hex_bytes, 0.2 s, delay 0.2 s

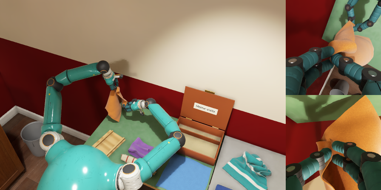R -110 1210 1247, -69 54 48, -56 3 -83, 0, tips 0 -11 147, 12 6 148, -12 4 148. L -172 1039 1252, 19 90 38, -7 40 -91, 0, tips 0 5 145, 12 -7 146, -12 -6 147. Base. Camera 1336, 0 66 75, 100 0 0

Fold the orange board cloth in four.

8167CF78F81889C7FCFFF8008008008008008008008008007FA7E182F7FC806641FFF800800800800800800800800800800800800
